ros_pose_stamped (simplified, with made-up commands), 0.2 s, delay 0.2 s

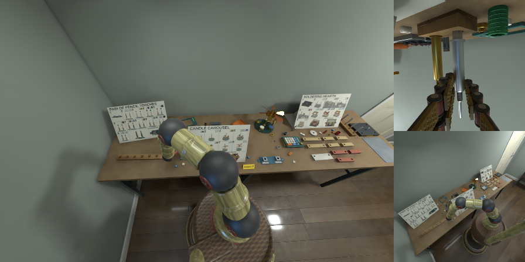R 663 -27 114, 60 -80 -10, 80 60 -1, 17. Base. Camera 49 167 937, 57 -23 -79, -36 -93 0
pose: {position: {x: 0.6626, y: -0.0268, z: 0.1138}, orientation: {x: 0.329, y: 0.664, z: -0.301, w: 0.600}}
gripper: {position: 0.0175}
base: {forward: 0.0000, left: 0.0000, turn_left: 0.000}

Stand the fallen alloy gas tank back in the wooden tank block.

pose: {position: {x: 0.6631, y: -0.0264, z: 0.1078}, orientation: {x: 0.329, y: 0.664, z: -0.301, w: 0.600}}
gripper: {position: 0.0094}
base: {forward: 0.0000, left: 0.0001, turn_left: 0.000}
